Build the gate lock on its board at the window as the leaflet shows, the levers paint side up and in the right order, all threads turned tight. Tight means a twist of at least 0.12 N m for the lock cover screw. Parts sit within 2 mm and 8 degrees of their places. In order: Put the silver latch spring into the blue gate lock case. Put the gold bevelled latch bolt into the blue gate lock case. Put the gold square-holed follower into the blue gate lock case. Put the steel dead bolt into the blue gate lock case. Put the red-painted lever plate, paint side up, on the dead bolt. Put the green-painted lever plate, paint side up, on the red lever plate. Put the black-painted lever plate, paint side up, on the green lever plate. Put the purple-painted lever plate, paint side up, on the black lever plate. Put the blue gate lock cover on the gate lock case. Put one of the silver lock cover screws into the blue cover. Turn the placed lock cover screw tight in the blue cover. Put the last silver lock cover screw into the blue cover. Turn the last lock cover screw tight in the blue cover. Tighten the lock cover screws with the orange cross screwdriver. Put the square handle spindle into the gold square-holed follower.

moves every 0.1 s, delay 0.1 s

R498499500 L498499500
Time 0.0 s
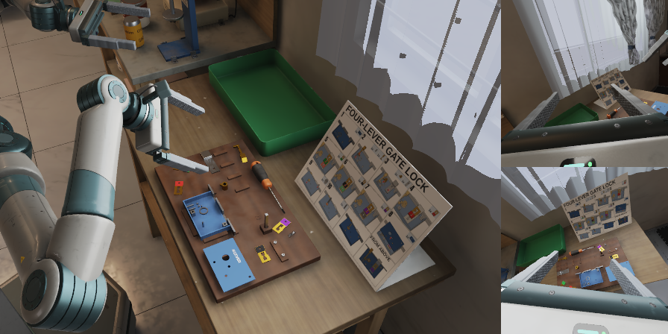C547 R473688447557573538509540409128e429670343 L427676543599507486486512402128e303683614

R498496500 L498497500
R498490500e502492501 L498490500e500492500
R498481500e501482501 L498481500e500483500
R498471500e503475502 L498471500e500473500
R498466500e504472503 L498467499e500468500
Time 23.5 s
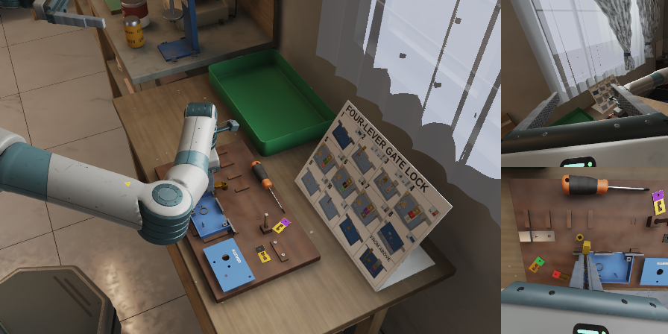C547 R468768480501600501534500406005e456689396 L413655535599507486485512402128e290662607

hold
R498502498500499500500
hold
hold
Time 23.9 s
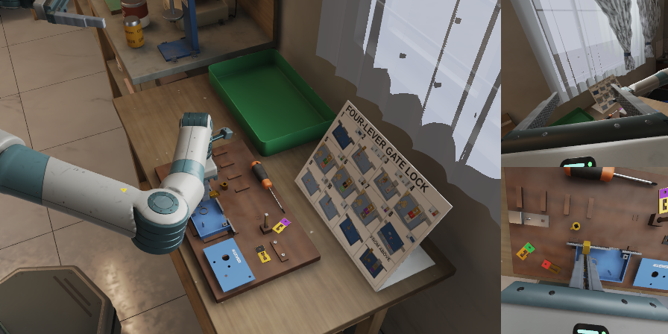C547 R466771475500600500543500410005e455689392 L413656535599507486486512402128e290662607

R499498500
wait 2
R499500500
R499502500
R499504500
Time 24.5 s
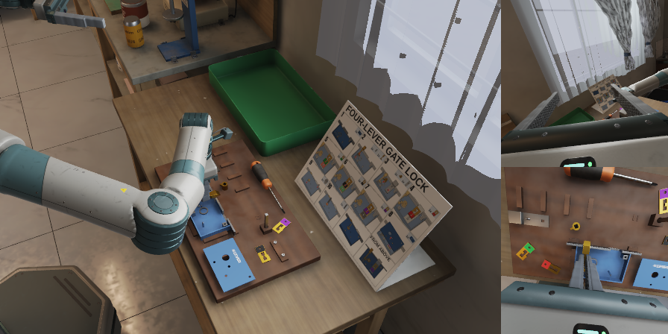C547 R466771475500600500543500410005e455689392 L413656535599507486485512402128e290662607

R499506500
R499507500
R499507500
R499507500
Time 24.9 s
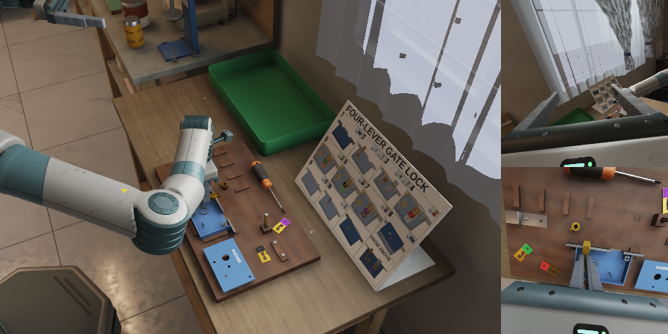C547 R466774476500600500543500410005e455690393 L413656535599507486485512402128e290662607

R499506500
R499504500
R499502500
hold
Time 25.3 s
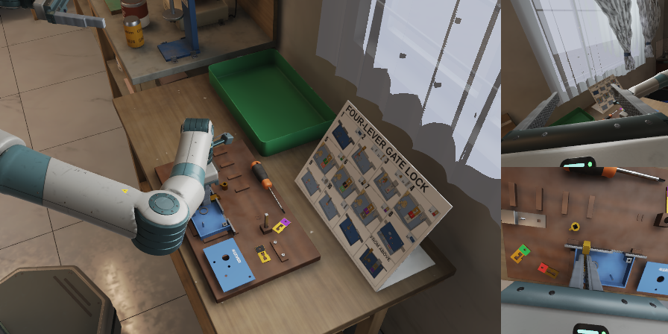C547 R466776476500600500543500410005e455691393 L413656535599507486485512402128e290662607

R498500500
hold
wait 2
R499499500500500500510
R499499500500500500508
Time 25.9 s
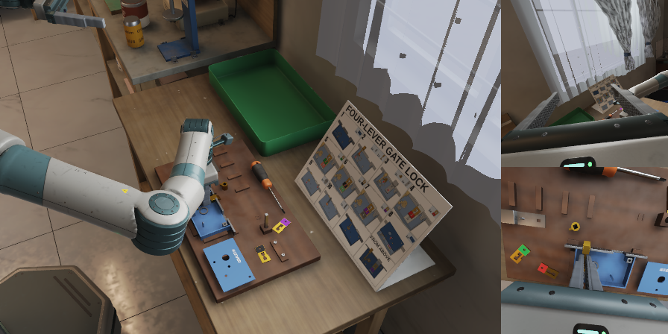C547 R466776476500600500543500410010e455691393 L413656535599507486485512402128e290662607

R499497500
R500488501502500498500
R501478503505498494500
R506477508513494482500
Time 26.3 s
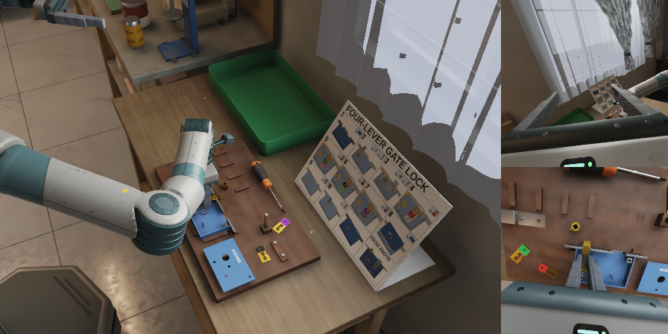C547 R466775476501600501543500410013e455690392 L413656535599507486485512402128e290662607

R508481512520489471500
R508488515524487465500
R507490516524486464500
R506492516521488467500
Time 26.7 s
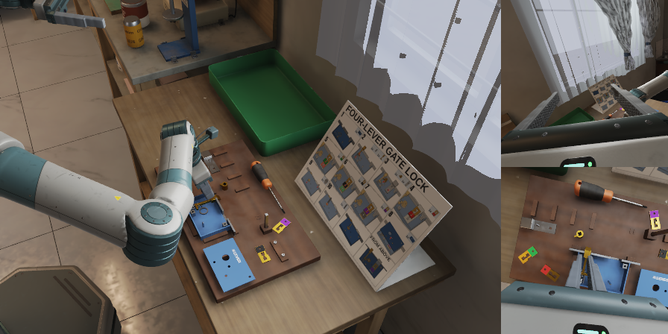C547 R470769479529593522553503415013e451688380 L413655535599507486485512402128e290662607

R506493515518490470500
R505494513514492476500
R502495509509495485500
hold
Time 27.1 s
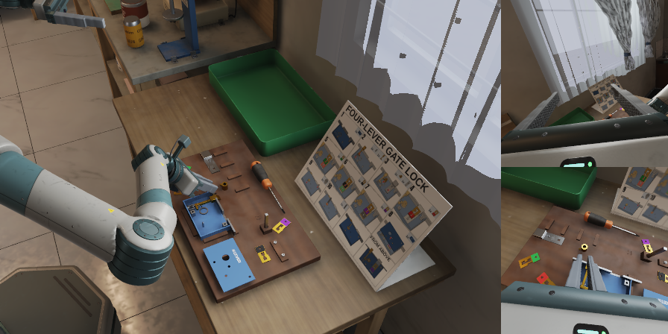C547 R472768484552574543563500422013e448691375 L413656535599507486485512402128e290662607

hold
hold
R499499500500500499500
hold
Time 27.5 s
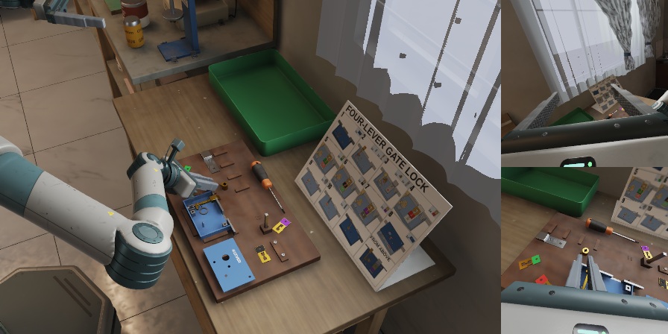C547 R472767485555571545564500423013e448691375 L413656535599507486485512402128e290662607

hold
R511498509500508500521e507507519
R523500517500515500500
R528508522500517500500
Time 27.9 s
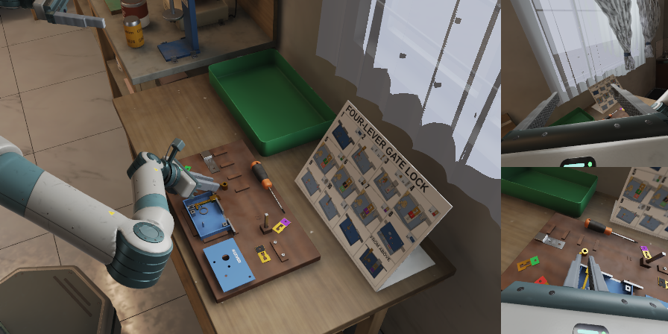C547 R475767487558570542559500419034e449693379 L413655535599507486486512402128e290662607

R524517518500514500500
R514517511
R506511504
hold
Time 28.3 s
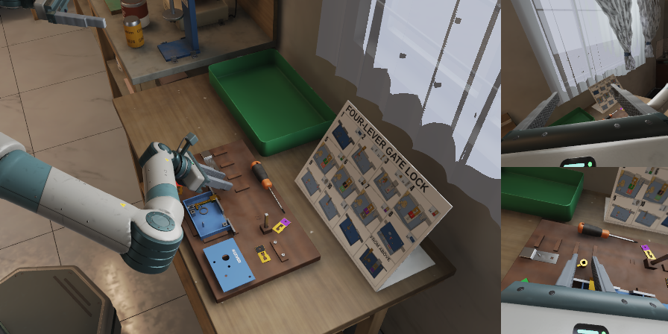C547 R482772491562570535549500413034e451699388 L413656535599508486485512402128e290662607

hold
hold
hold
R499499500500500500466
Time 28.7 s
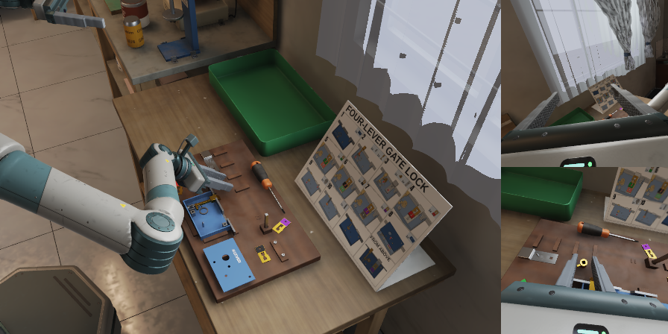C547 R482773491562570535549500413034e451700388 L413655535599507486485512402128e290662606

hold
hold
R499498500
R499496500
R498487499
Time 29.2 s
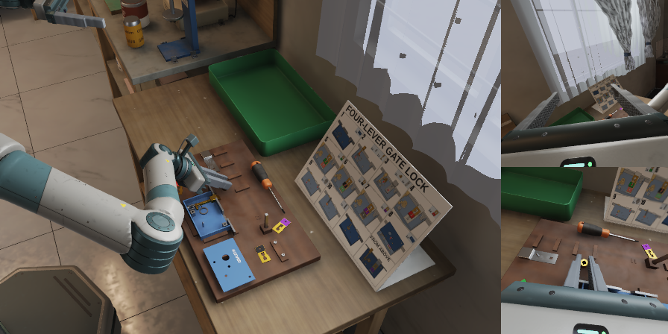C547 R482773491562570534549500413017e451699388 L413656535599507486485512402128e290662606

R495476495
R487469481500503500500
R478469466500506500500
R469483451500510500500
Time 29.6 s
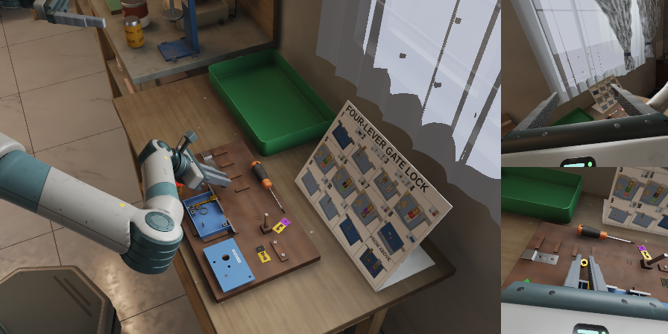C547 R481767490562570534548500412017e451697386 L413656535599507486485512402128e290662606

R465499446500512499500
R470514452500510499500
R477520464499507500500
R487518480499504500500
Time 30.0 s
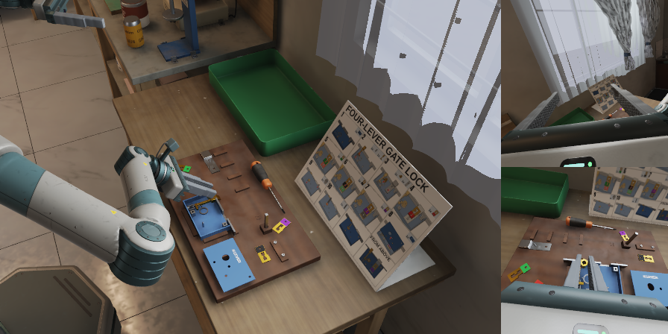C547 R470766472566570527537500407017e447694376 L413655535599507486485512402128e290662606

R493511491
hold
hold
hold
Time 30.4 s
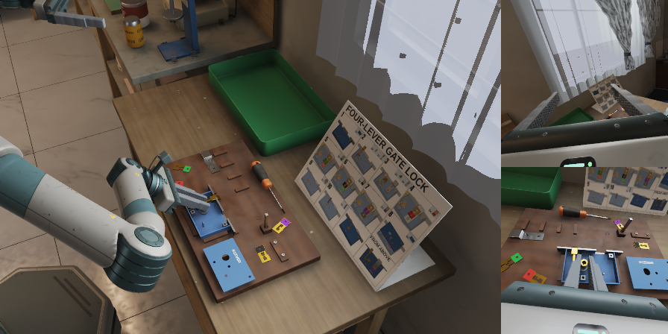C547 R468770469567570525535500406017e447695376 L413656535599507486485512402128e290662607

R498501500
R498502500
R498503500
R498502500
R498502500
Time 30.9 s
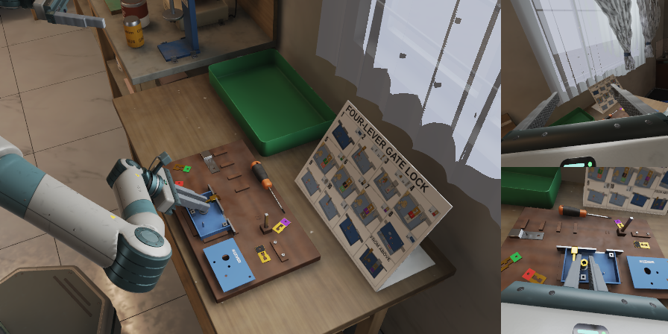C547 R468771469567570525535500406017e447696376 L413656535599507486485512402128e290662607

R498502499
R498502499
R499502500
R499501500
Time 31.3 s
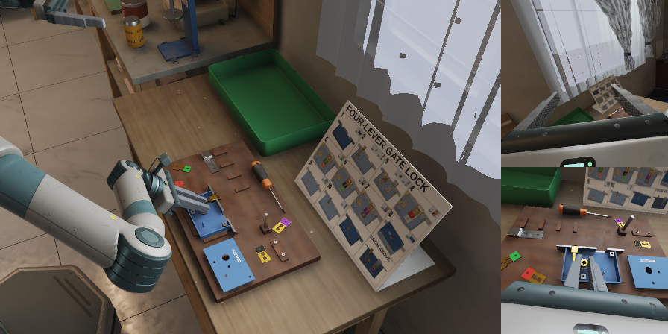C547 R467772469567570525535500406017e447696376 L413656535599507486485512402128e290662607

hold
hold
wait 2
R499499500500500500510
R499499500500500500508
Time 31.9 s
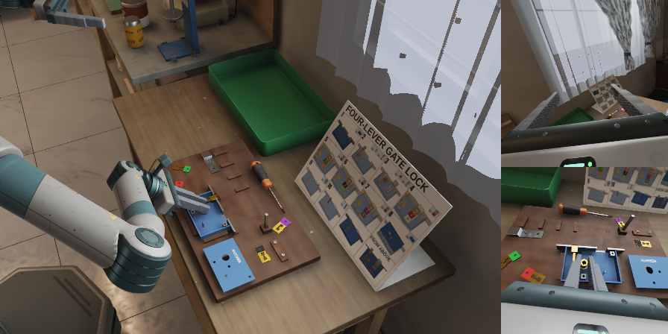C547 R468772469567570525535500406024e447696376 L413656535599507486485512402128e290662607

hold
hold
R498491501
R498477503
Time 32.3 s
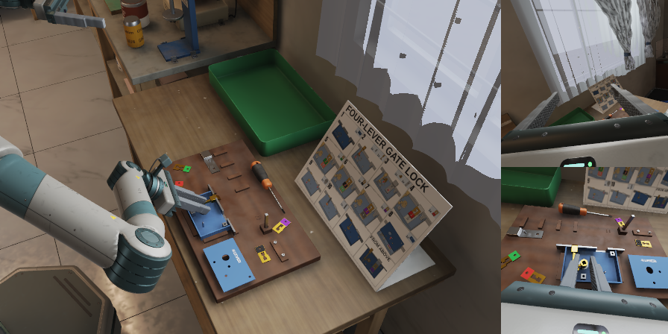C547 R468772469567570525535500406025e447696376 L413656535599507486485512402128e290662607

R498471515504505505500
R498475534509515514500
R497486550514526524500
R496495559516534531500
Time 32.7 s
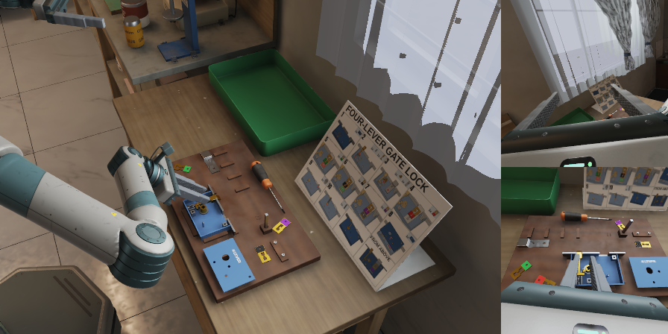C547 R467765477561576522522511403025e449697382 L413655535599507486486512402128e290662607

R495500558516539533500e514519563
R495502555514543534500
R495503553511546533500
R495504553508548532500
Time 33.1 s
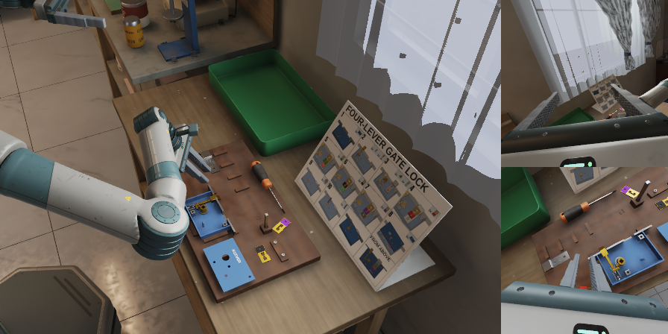C547 R467765493541590514477525406025e453702397 L413656535599507486486512402128e290662607

R495505554504548530500
R495505557501547528500
R495505554499542524500
R495504548498533518500
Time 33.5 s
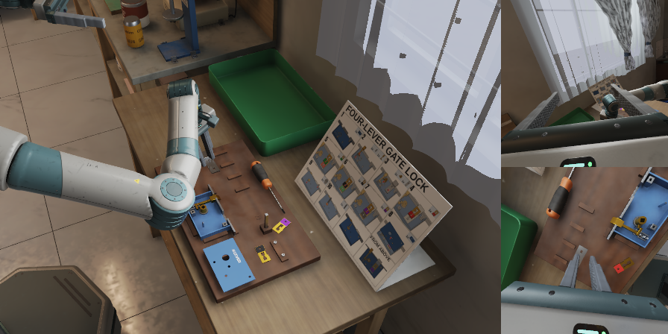C547 R466768513510599503422510439025e452709427 L413656535599507486486512402128e290662606

R496503535498522511500
R498500520498512505500
hold
hold
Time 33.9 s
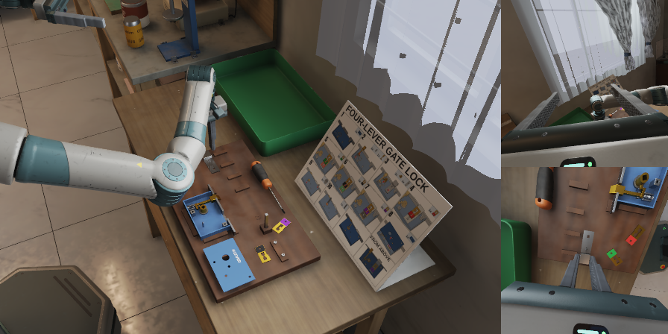C547 R465769522500600500411499455025e451711439 L413656535599507486486512402128e290662606

R499499500
hold
R499501499501500500519
R502507490
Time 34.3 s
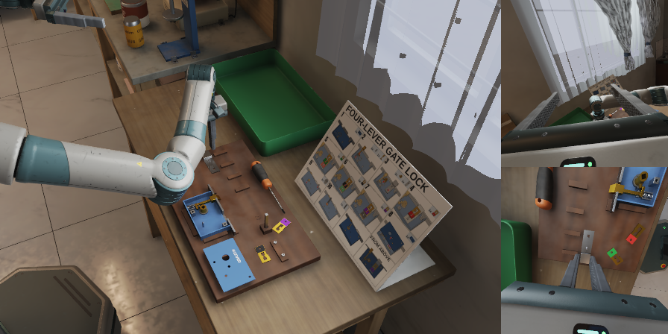C547 R465769522500600500410500456036e451711439 L413655535599507486485512402128e290662606

R505514482501499500500
R506521480500499499500
R505525485
R502520493
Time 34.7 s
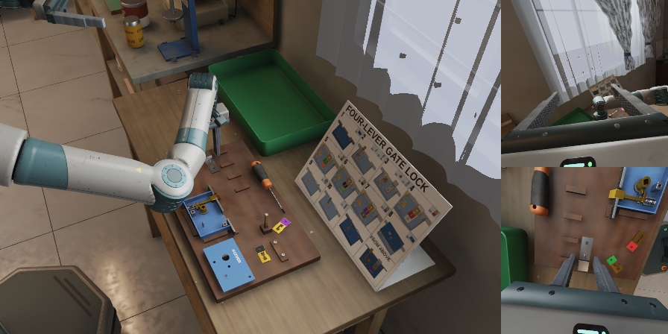C547 R467773518500600500411500455044e451712435 L413655535599507486485512402128e290662606

R500513497500500500500
hold
hold
hold
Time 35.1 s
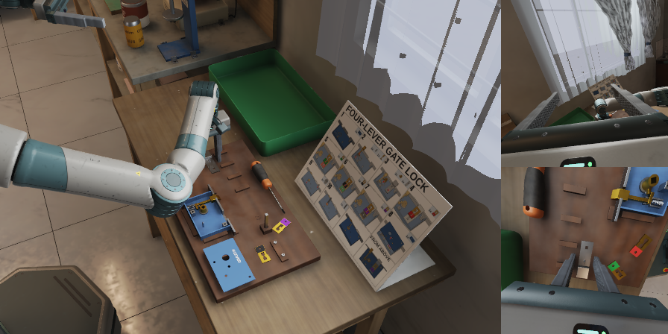C547 R467778517500600500411500455044e450714433 L413655535599507486485512402128e290662606

hold
R499499499500500500460
R499499499500500500460
R499500499500500500464
hold
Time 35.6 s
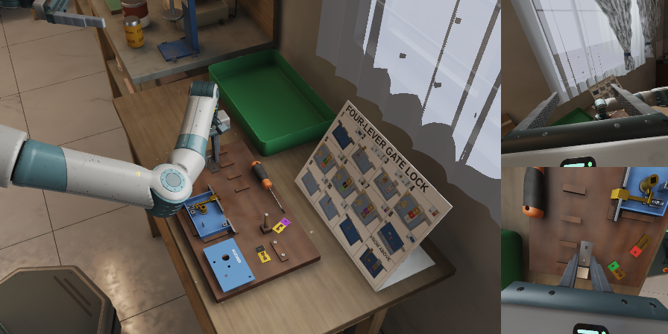C547 R467778517500600500411500455028e450714433 L413656535599507486485512402128e290662606

R499498498
R500489493
R501479484500502500500
R503472468500514500500
R504472452500528500500
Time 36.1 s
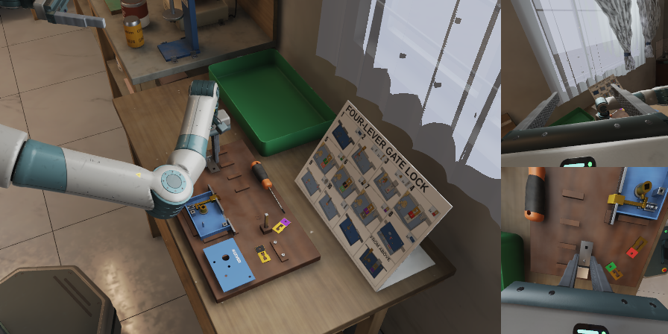C547 R468773513500600500409500458028e451712429 L413656535599507486485512402128e290662607

R505479441500542500500
R505486438500551501500
R505491440500556501500
R505494443500558501500
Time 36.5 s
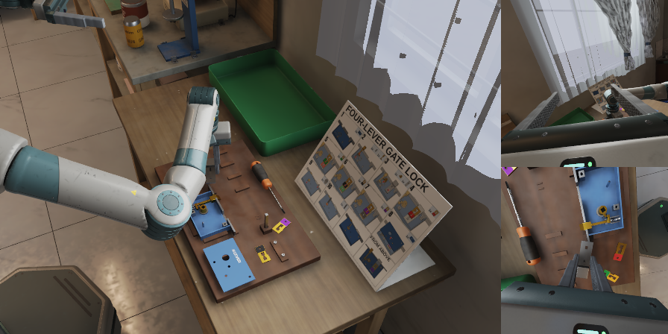C547 R469768496501600501400501500028e452711415 L413655535599507486485512402128e290662607

R505496444500558501500
R505497443499558501500
R505499440499556501500e491486447
R505501438499552501500
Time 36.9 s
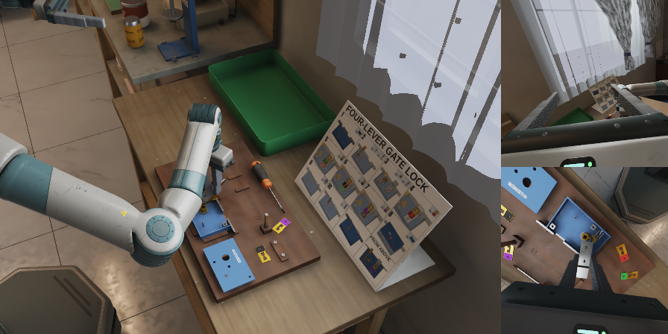C547 R472767475500600501425500567028e449709393 L413656535599507486485512402128e290662607

R505506444500541500500
R504510455500528500500
R502509472
R501506486
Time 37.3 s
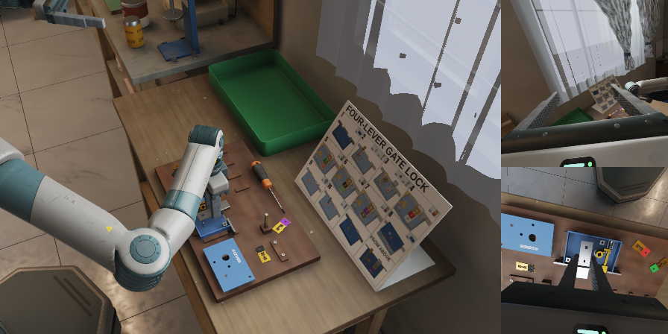C547 R473770459500600500456500590028e445703379 L413655535599507486485512402128e289662607

hold
hold
hold
hold
R498500499
